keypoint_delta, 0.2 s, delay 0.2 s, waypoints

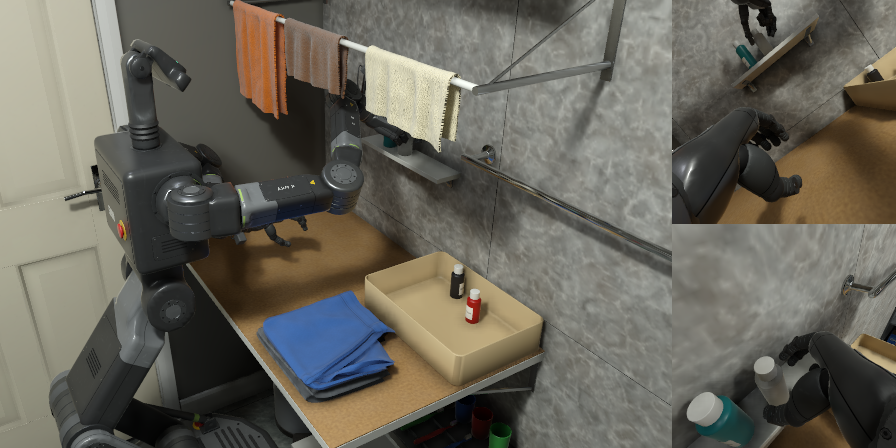R 178 602 1674, 34 71 62, 87 0 -49, 66, tips 15 6 125, 24 87 126, 6 87 125, -10 40 66, -21 39 59. L -124 880 1617, 62 74 25, -69 67 -27, 50, tips 15 -14 124, 21 -79 125, 4 -80 125, -13 -80 122, -27 -82 109. Base. Camera 1806, 0 46 89, 100 1 0

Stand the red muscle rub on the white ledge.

R466508443504484516512484512t500500500i500500500m500500500r500500500l500500500 L500500499497503499503497501t501501500i500499500m500499500l500500500 B499499500
